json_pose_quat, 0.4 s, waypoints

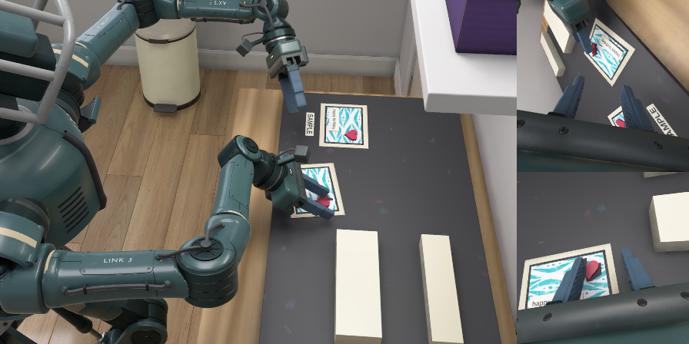R 560 87 895, 77 7 -64, 9 -100 1, 49. L 512 278 984, 24 -72 -65, -22 61 -76, 50. Base. Camera 440 -876 1898, 0 72 -69, 100 0 -1
{"right": {"position": [0.560, 0.087, 0.895], "rotation": [0.017, -0.904, -0.042, -0.426], "gripper": 0.049}, "left": {"position": [0.512, 0.278, 0.984], "rotation": [0.066, -0.152, 0.896, -0.412], "gripper": 0.050}, "base": [0.000, 0.000, 0.000]}

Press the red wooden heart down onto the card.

{"right": {"position": [0.519, 0.085, 0.959], "rotation": [0.015, -0.904, -0.043, -0.425], "gripper": 0.071}, "left": {"position": [0.511, 0.278, 0.985], "rotation": [0.067, -0.151, 0.896, -0.413]}}
